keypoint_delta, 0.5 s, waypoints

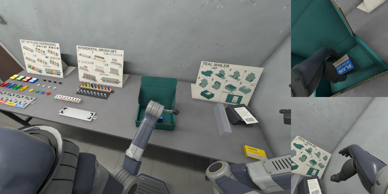R 527 304 265, 32 71 63, 32 -70 63, 85, tips 15 -3 124, 21 96 127, 4 97 125, -12 98 121, -28 98 106. L 67 600 390, 0 100 0, -11 0 -99, 52, tips 15 -10 124, 21 -78 125, 4 -78 125, -13 -78 122, -28 -90 109. Base. Camera 661, 0 74 67, 100 0 0

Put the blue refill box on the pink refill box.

R500500500502497503499504497t500502500i500504499m500498500r500498500l499500500 L500506500502500515499501486t501484498i500509499m500505499r500502500l500500500 B500500500
